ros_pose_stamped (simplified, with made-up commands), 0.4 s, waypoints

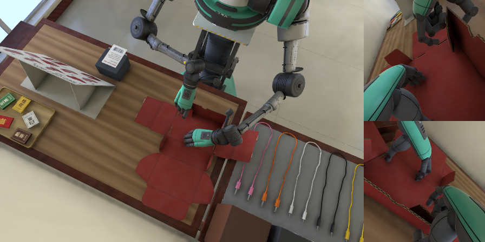R 446 6 41, -1 0 -100, 100 7 -1, 34, tips 18 13 110, 15 81 113, 6 42 76, -10 40 66, -22 39 60. L 548 111 15, 2 -1 -100, -22 97 -2, 87, tips 11 7 123, 21 -96 125, 3 -95 124, -12 -98 121, -27 -97 106. Base. Camera 822 119 975, -32 -11 -94, -42 91 3
right_pose: {position: {x: 0.4459, y: 0.0057, z: 0.0413}, orientation: {x: -0.681, y: -0.733, z: 0.002, w: 0.003}}
right_gripper: {position: 0.0341}
right_thumb: {thumb_x: 0.0180, thumb_y: 0.0126, thumb_z: 0.1103}
right_index: {index_x: 0.0154, index_y: 0.0810, index_z: 0.1133}
right_middle: {middle_x: 0.0062, middle_y: 0.0423, middle_z: 0.0759}
right_ring: {ring_x: -0.0099, ring_y: 0.0402, ring_z: 0.0663}
right_little: {little_x: -0.0215, little_y: 0.0393, little_z: 0.0596}
left_pose: {position: {x: 0.5476, y: 0.1109, z: 0.0154}, orientation: {x: -0.113, y: 0.994, z: -0.008, w: 0.009}}
left_gripper: {position: 0.0874}
left_thumb: {thumb_x: 0.0113, thumb_y: 0.0068, thumb_z: 0.1231}
left_index: {index_x: 0.0208, index_y: -0.0964, index_z: 0.1253}
left_middle: {middle_x: 0.0032, middle_y: -0.0948, middle_z: 0.1242}
left_ring: {ring_x: -0.0123, ring_y: -0.0975, ring_z: 0.1214}
left_little: {little_x: -0.0274, little_y: -0.0974, little_z: 0.1058}
base: {forward: 0.0000, left: 0.0000, turn_left: 0.000}

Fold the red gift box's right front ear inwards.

right_pose: {position: {x: 0.4534, y: 0.0072, z: 0.0421}, orientation: {x: -0.680, y: -0.733, z: 0.003, w: 0.004}}
right_gripper: {position: 0.0463}
right_thumb: {thumb_x: 0.0157, thumb_y: 0.0046, thumb_z: 0.1233}
right_index: {index_x: 0.0152, index_y: 0.0898, index_z: 0.1248}
right_middle: {middle_x: 0.0062, middle_y: 0.0423, middle_z: 0.0774}
right_ring: {ring_x: -0.0099, ring_y: 0.0399, ring_z: 0.0666}
right_little: {little_x: -0.0213, little_y: 0.0393, little_z: 0.0597}
left_pose: {position: {x: 0.5447, y: 0.1118, z: 0.0005}, orientation: {x: -0.112, y: 0.994, z: -0.004, w: 0.000}}
left_gripper: {position: 0.0837}
left_thumb: {thumb_x: 0.0148, thumb_y: 0.0021, thumb_z: 0.1243}
left_index: {index_x: 0.0208, index_y: -0.0959, index_z: 0.1253}
left_middle: {middle_x: 0.0037, middle_y: -0.0974, middle_z: 0.1256}
left_little: {little_x: -0.0274, little_y: -0.0976, little_z: 0.1057}
base: {forward: 0.0001, left: -0.0001, turn_left: 0.000}
